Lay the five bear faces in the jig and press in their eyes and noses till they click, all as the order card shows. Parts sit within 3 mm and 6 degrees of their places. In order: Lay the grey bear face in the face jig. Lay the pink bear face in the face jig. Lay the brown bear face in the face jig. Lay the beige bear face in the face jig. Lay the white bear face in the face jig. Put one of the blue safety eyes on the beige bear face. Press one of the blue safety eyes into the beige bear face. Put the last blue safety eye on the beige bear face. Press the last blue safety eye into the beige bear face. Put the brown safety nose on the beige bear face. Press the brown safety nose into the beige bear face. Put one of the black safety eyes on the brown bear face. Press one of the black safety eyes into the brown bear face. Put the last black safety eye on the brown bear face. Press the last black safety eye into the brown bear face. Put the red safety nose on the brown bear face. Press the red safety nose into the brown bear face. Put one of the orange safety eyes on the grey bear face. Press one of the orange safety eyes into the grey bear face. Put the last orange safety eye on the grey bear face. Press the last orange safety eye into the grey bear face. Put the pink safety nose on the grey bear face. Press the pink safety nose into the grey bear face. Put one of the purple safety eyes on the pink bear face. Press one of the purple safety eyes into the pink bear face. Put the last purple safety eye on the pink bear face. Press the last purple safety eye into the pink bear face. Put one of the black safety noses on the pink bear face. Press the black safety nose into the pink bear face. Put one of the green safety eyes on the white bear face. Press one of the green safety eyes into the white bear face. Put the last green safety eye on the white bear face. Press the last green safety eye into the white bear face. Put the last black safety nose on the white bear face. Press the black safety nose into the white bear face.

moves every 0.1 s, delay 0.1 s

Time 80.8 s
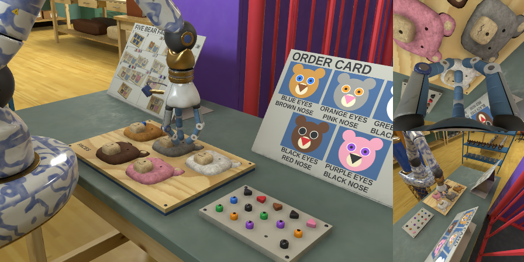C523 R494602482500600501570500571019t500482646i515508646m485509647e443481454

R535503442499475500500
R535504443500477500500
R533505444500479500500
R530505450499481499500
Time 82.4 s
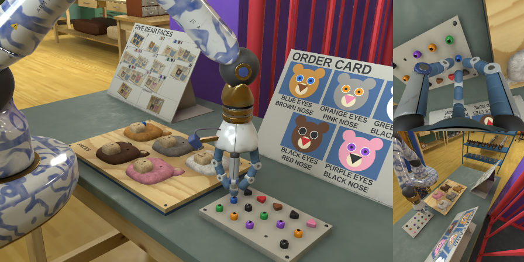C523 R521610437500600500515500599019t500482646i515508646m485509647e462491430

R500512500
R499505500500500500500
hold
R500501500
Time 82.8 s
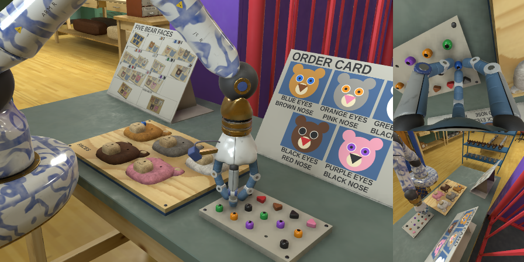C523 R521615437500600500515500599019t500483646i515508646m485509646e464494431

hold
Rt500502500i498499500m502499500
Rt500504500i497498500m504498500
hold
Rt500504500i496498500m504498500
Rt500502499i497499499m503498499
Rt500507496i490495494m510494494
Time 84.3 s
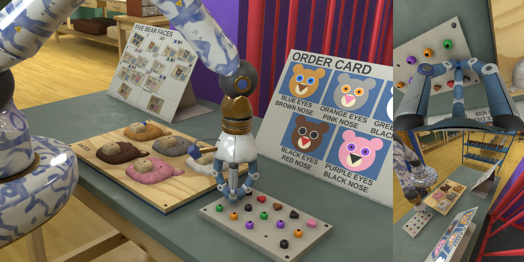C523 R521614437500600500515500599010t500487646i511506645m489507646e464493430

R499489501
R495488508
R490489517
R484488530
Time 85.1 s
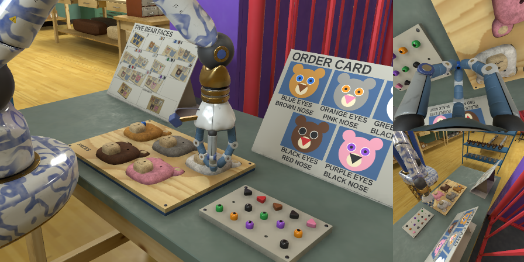C523 R509603457501600500515500599010t500487646i511506645m489507646e454485438

R471491551
R471494552
R471497552
R471499553
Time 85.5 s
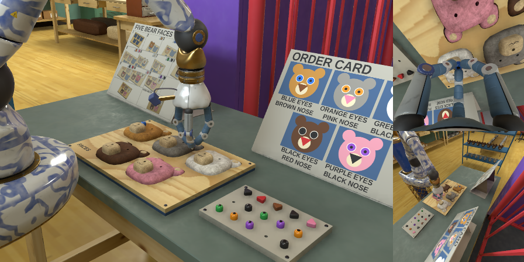C523 R495600482500600500515500599010t500487646i511506645m489507646e445481450

R471499552
R471500552
R470501552
R471503552
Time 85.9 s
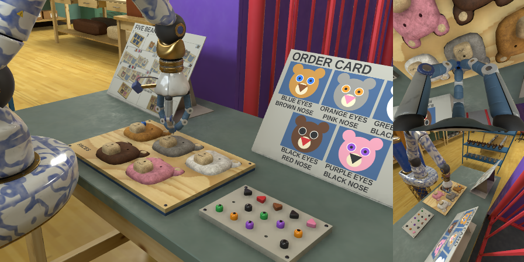C523 R481600504500600499515501599010t500487646i511506645m489507646e441483460

R472504550501500500500
R474506546
R478507539
R486508525
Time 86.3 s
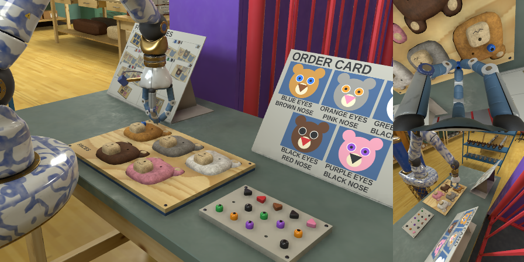C523 R470602523500600499515501599010t500487646i511506645m489507646e438487471

R493509512
R498506504
R499502501
hold
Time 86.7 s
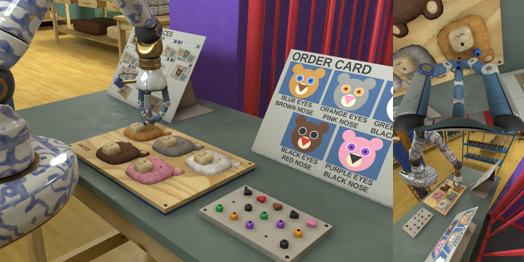C523 R468605527500600500515500599010t500487646i511506645m489507646e438489473

hold
Rt500511494i485492492m515491491
R499502500t500509495i488494493m513492492
R498503500t500507496i490495495m510494494
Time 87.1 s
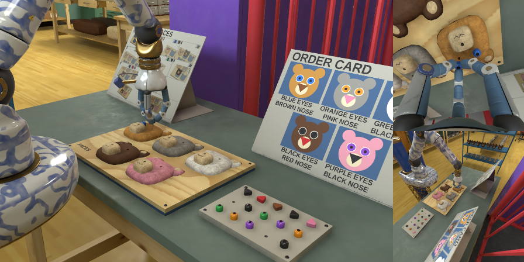C523 R468605527500600500515500599010t500487646i511506646m489507646e438488473

R498505500t500507497i491496496m509494495
R499505500t500506497i492496496m508495496
R500505499
R500505499i493496496m508496496
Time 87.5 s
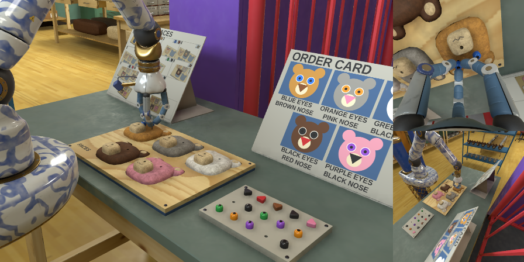C523 R467607527500600500515500599011t500487646i511506646m489507646e438489474

R500505500t500506497m507496496
R500505500i493497496
R500503500t500505497
Rt500505498
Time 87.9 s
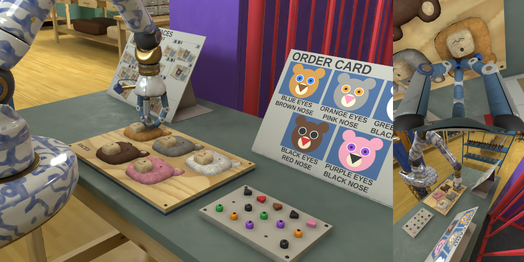C523 R467609527500600500515500599011t500487646i512507646m489507646e439490475

hold
Ri494497497
Rt500504498m506496497
Rt500502499i498499499m502498499
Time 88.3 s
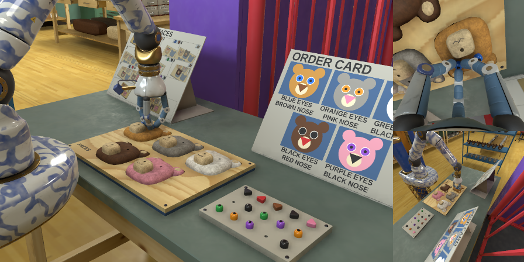C523 R467609527500600500515500599011t500486646i512507646m489507646e439490475

Rt500499500i501500500m499500500
Rt500499500i501501500m499501500
Rt500498500i501501500m499501500
Rt500498500i502501500m498501500
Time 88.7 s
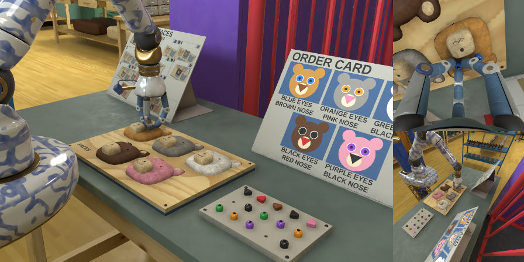C523 R467609527500600500515500599014t500485646i513507646m487508646e439490475

hold
Rm498501500
Rt500499500i501501500
R500495500t500498500i501501500
R500491500
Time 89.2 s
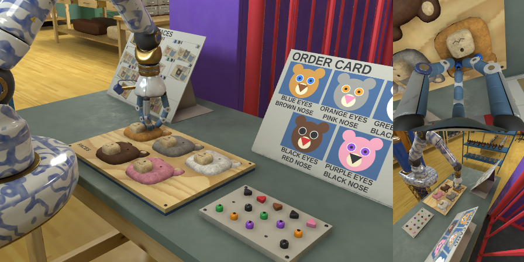C523 R467609527500600500515500599018t500483646i515508646m485509646e439490475

R500492500m499500500
R500496500
hold
hold
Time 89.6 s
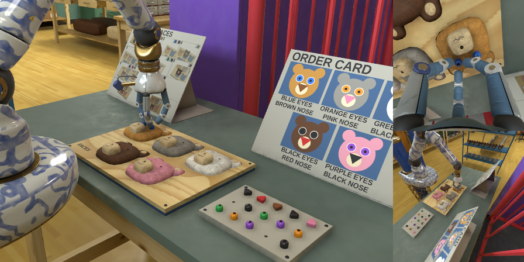C523 R467607527500600500515500599021t500481646i515509646m484509646e438489474

Rt500501500m501500500
R500501500t500504500i497498500m504498500
R500502500
Rt500504500m504498500
R500503499t500504500i497498500m504498500
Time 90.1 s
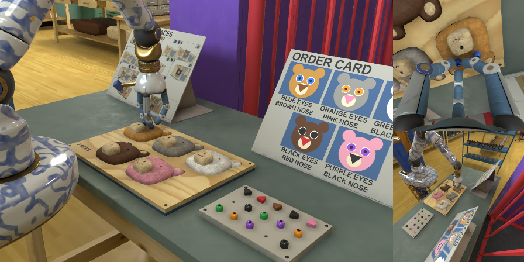C523 R467607527500600500515500599014t500485646i513507646m487507646e438489474

R500505499t500504500i497498500m504498500
R500506500t500504500i497498500m504498500
R500506500t500500501i496498500m500499500
Rt500504498i495498497m505497497
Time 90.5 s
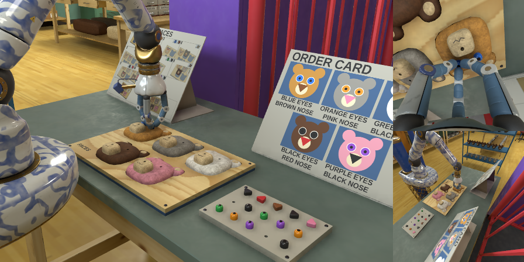C523 R467609526500600500515500599008t500488647i511506646m490506647e439490474

R500505500t500505497i494497496m507496496
hold
hold
R500506500
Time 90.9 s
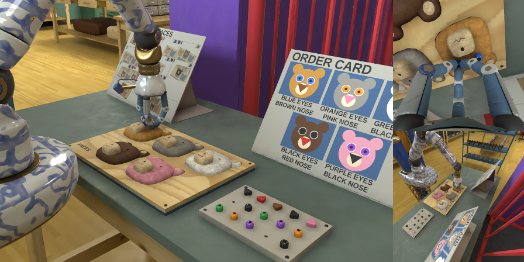C523 R467609526500600500515500599007t500489646i511506645m491505646e439490475

R500507500
R499507500
R499506500
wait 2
R499497500t500502499i497499499m503498499
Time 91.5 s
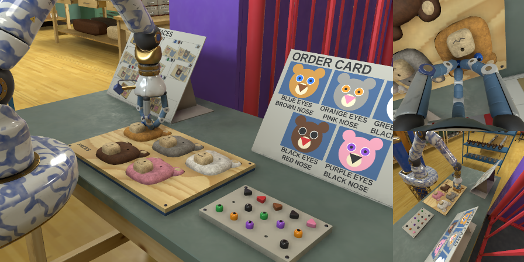C523 R468609527500600500515500599007t500489646i511506645m491505646e439490475

R500489499t500501500i499500500m501500500
R504484495t500499500i501501500m499500500
R509483487t500494501i506503501m494504501
R520488473500497500500t500494501
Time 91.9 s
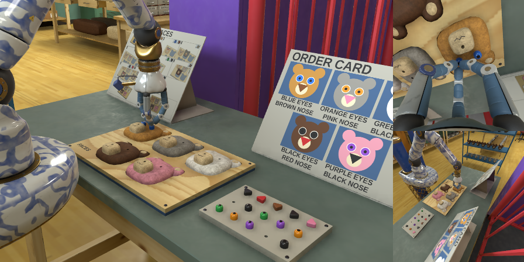C523 R468605526500600500515500599005t500490646i509506645m491505646e438488473

R531494460500493500500i504502501m495503500
R539498449500491500500t500498500
R542499444499490500500
R543500443499488500500t500499500
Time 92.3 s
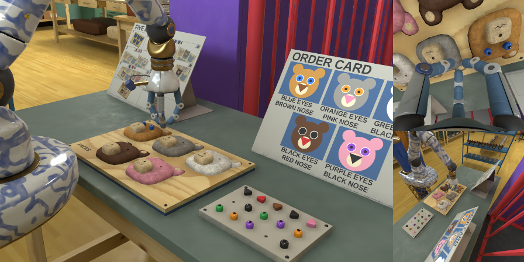C523 R480602510500600501507499600017t500484646i515508646m486509646e442485463

R542500444499487500500m500500501
R543500443499487500500
R543500443499486500500
R543501443500486500500
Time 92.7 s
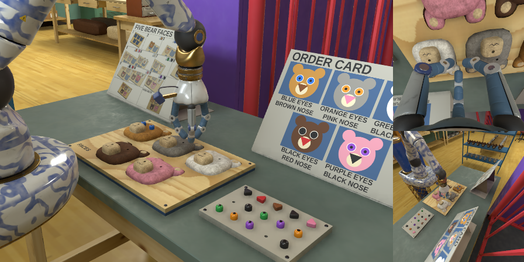C523 R499602486500600500488500599019t500483646i515508646m485509647e450485450

R542502444500486500500
R542504443500486499500
R542505444499486499500
R543505443499487499500
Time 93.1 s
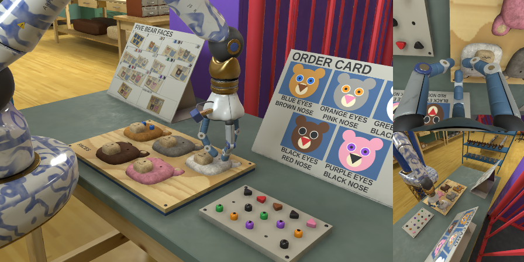C523 R518603463499600501468499595018t500483646i515508646m485509647e459489437

R542505445499488499500
R537505451500490499500
R531504459500491500500
R522503471499493499500
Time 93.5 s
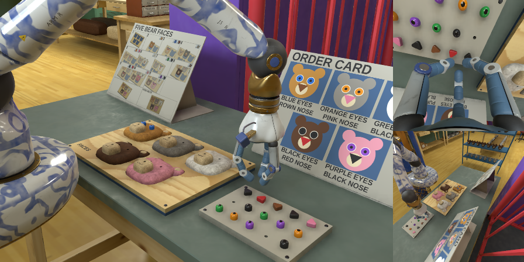C523 R538605437499600501450499587018t500483646i515508646m485509647e471501423

R514502482499496499500
R506500493
hold
hold
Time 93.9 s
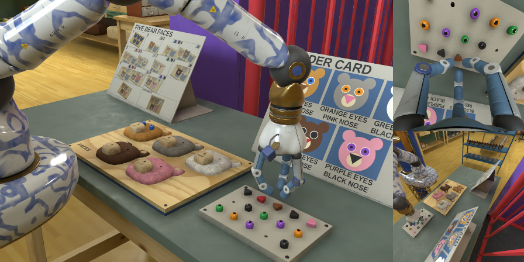C523 R543606431499600500445500584018t500483646i515508646m485509647e472504421

hold
R501504500500499500500
R501509500500498500500
R500515501
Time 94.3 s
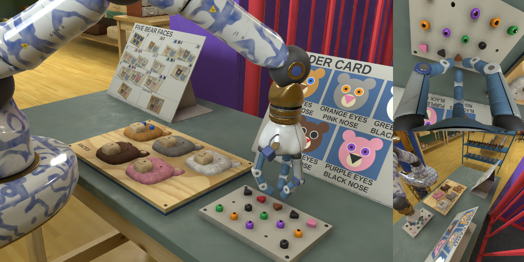C523 R543607431500600500445500583018t500483646i515508646m485509647e472505421

R500519501500499500500
R500517501
R500512500
R500506500
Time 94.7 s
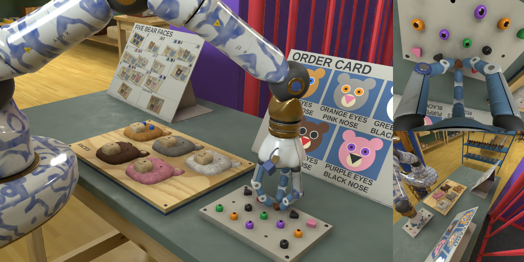C523 R543614431499600500444500583018t500483646i515508646m485509647e475508421

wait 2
Rm499500500
Rt500502500i499499500m502499500
Rt500504500i497498500m504498500
R499501500500500500500t500504500
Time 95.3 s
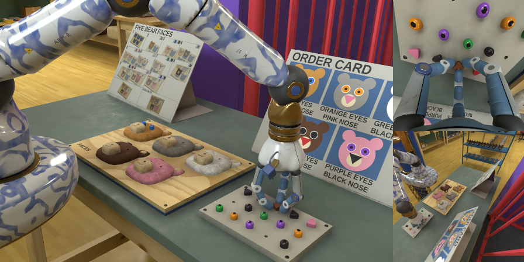C523 R543615431500600500444500583017t500484646i514508646m486508646e475509421

Rt500504500i496498500m503498500
Rt500501500i499500500m501499500
R500501500t500506497i493496496m508495496
Rt500511494i486492491m515491491
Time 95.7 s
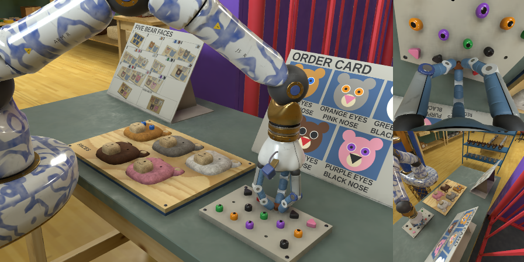C523 R543615431500600500444500583012t500486647i512507647m488507647e475509421

Rt500514492i482490488m518489488
Ri483491489
R500499499m517490489
R500497499
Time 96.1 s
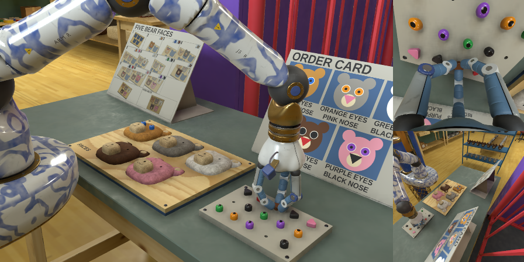C523 R543615431500600500443500583009t500488646i511506645m490506646e475509421

R500495500
R499493501
R500491500
R499488501
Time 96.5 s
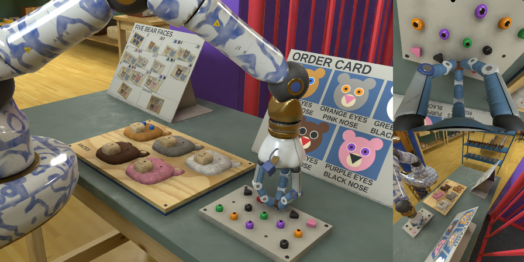C523 R543613431500600500443500583009t500488646i511506645m490506646e475508421

R494486507
R487485515
R477486527500501500500
R467489539500502500500
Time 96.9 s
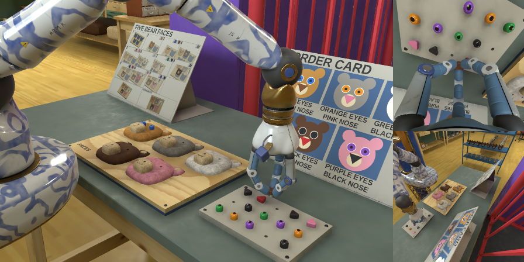C523 R539607435500600500444500583009t500488646i511506645m490506646e471503422

R461490545500503500500
R460490547500504501500
R459491547500505501500
R458491549501505501500
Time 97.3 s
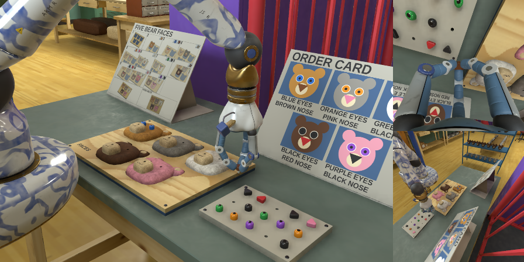C523 R523603454501600500448501585009t500488646i511506645m490506646e462492431

R458492549501505501500
R459494548500505501500
R459497549500506501500
R459499548500506501500
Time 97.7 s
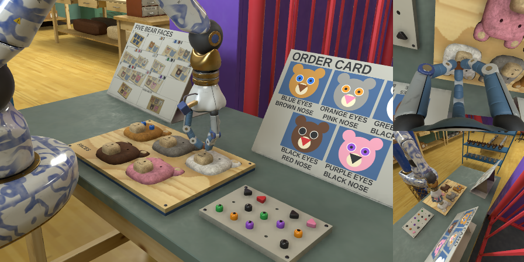C523 R502600477501600500456501590009t500488646i511506645m490506646e450483443

R459500548501506501500
R458500548501506501500
R459499548500505500500
R459500548500505500500
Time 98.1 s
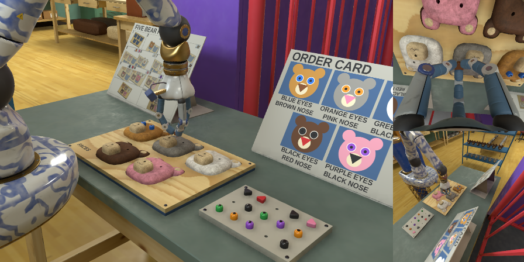C523 R486600495500600500463500593009t500488646i511506645m490506646e445482450

R459500548501505501500
R459500548501505501500
R462500544500504500500
R467500538500503500500
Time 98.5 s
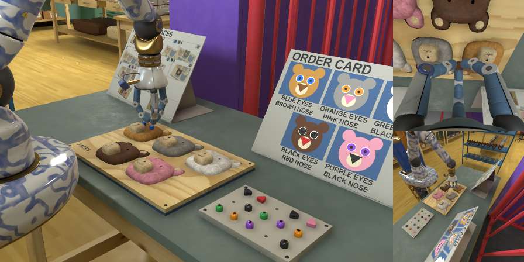C523 R466600517500600499471501596009t500488646i511506645m490506646e437483464

R477501527501502500500
R487503515
R494502506
hold
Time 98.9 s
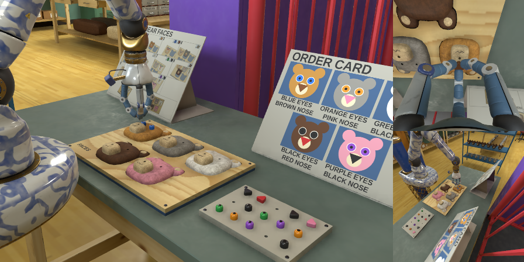C523 R459601525501600500473501596009t500488646i511506645m490506646e435484468

hold
hold
R500501499t500510495i487493493m515492491
R499503498t500508496i489494494m513493492
R499504498t500507497i491496496m511494494
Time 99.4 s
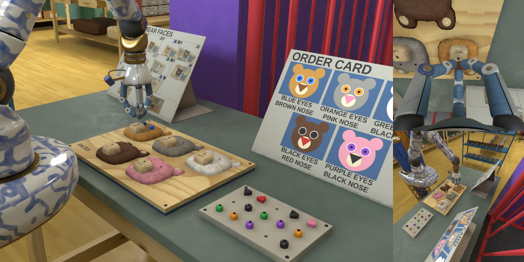C523 R458601525500600500473500596009t500488646i511506645m490506646e435484468

R500505499t500506497i491496496m509494494
R500505500t500506497i492497496m509495495
R500505500m508495495
R500505500t500505497
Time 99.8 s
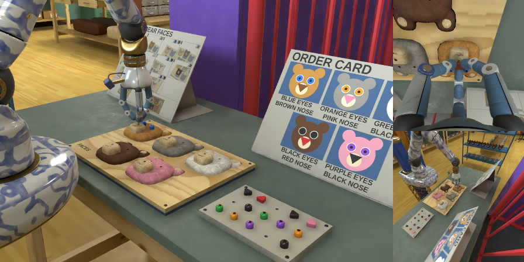C523 R458603524500600500473500596010t500487646i512506646m490507646e436485469

R500505500i493497496
R500504500t500505498i493497497
Rm508496496
hold
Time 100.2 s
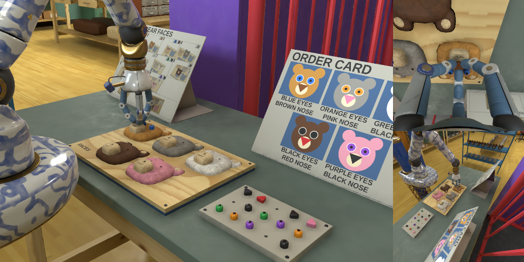C523 R458605524500600500473500596010t500487646i512507646m490506646e437486470

Ri493497497
hold
Rt500503499i496498498m505497498
Rt500501500i499500500m501499500
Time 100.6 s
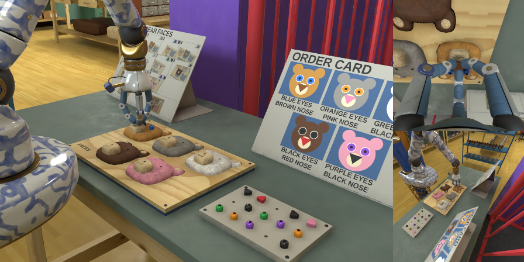C523 R458605524500600500473500596010t500487646i512507646m490507646e437486470

Rt500499500i501500500m499500500
Rt500498500i501501500m499501500
Rt500498499i502501499m498501499
Rt500498500i502501500
Rt500499500
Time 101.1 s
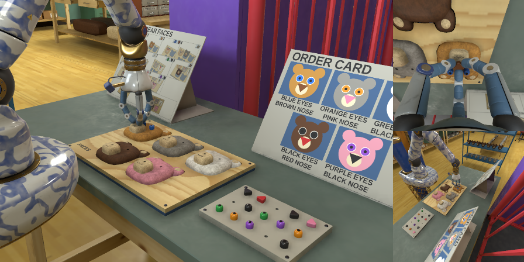C523 R458605524500600500473500596014t500485646i514507646m488508646e437486470

Rt500499500m498501500
R500498500t500499500
R500493500m498501501
R500490500t500499501m499500501
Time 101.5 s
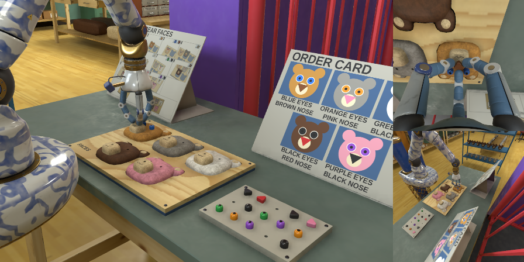C523 R458605524500600500473500596018t500483646i515508646m486509646e437485470

hold
Rt500499500i501501500
hold
hold
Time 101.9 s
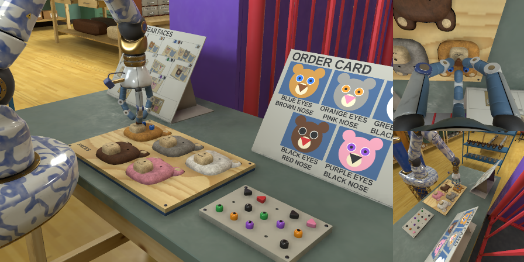C523 R458602524500600500472500596020t500482646i516509646m485509647e436484469

Rt500505500i497498500m504498500
R500501499m504497500
Rt500505500i496498500m505497500
R500501500t500505500i496498500m505497500
R500503500t500505500i496498500m505497500
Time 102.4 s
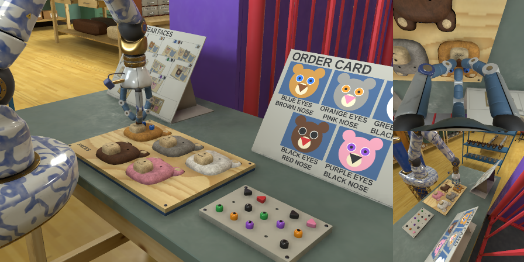C523 R458603524500600500473500596009t500488647i512507646m490506647e436485469

R500505500t500505500i496498500m505497500
R500507500t500505500i498499500m501500500
R499510500t500501499m502499498
R499510500t500505497i493496496m508495495
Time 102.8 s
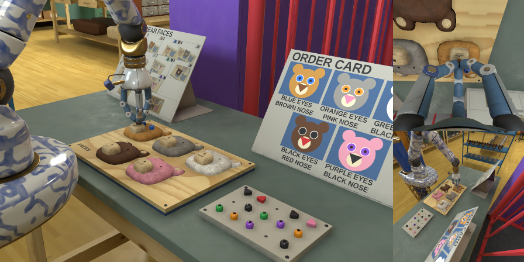C523 R458604524501600500473500596004t500492647i510506647m492505647e436485469

Rt500505497
R500509500
Rm509495496
Rt500506497i492495496m510494495
Rt500507497i490495495m511494495
R499506500t500505497i491495495m510495495
R499498499t500499500i496499498m503498498
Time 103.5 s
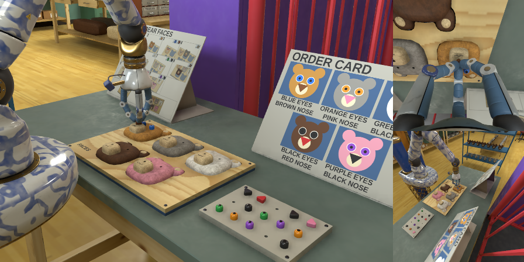C523 R458604525501600500473500596002t500493645i510505646m492504646e436485469

R501492496t500492501i503503501m496503500
R506488490t500490501i506504501m492505501
R513489480500502501500
R522495466500507501500
